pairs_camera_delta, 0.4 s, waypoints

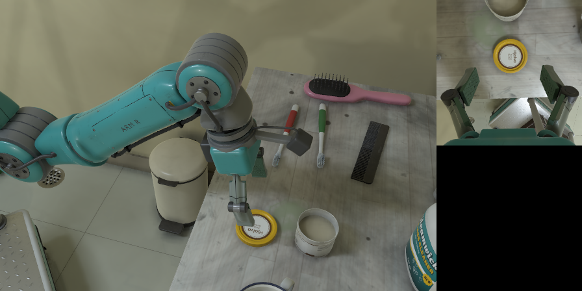R 54 80 671, 26 73 64, -27 69 -67, 86. Camera 619, 0 -70 -72

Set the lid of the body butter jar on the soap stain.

position x=+8 y=+51 z=+47 rotation rx=+0.0 ry=+0.0 rz=+0.1
